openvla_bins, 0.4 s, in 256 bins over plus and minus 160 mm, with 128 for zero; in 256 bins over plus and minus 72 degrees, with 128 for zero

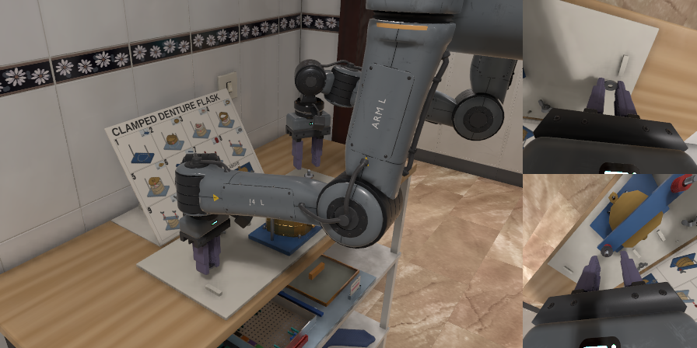R 111 -30 1125, 1 90 44, -94 15 -30, 38. L -110 183 945, 0 90 45, -60 36 -72, 21. Base. Camera 633, -1 -90 -44

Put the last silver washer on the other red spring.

80 137 166 129 169 149 96 181 56 149 127 111 119 1 128 128 128
